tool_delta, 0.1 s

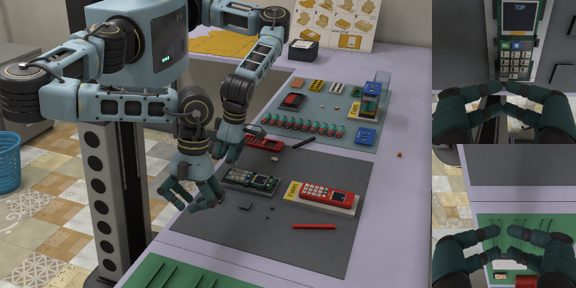R -50 565 759, -5 99 -11, 92 0 -39, 7, tips 19 -12 110, 19 12 109, -19 12 109, -19 -12 109. L 34 647 1091, -11 99 5, -38 1 -92, 2, tips 19 9 110, 19 -10 110, -19 -7 109, -19 6 109. Base. Camera 1492, 0 48 88, 100 0 0

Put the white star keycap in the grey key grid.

R501500500500500500501t500499500i500500500m500499500r500500500 L501501512499500500498t500497498i500504498m500501499r500499500 B500500500
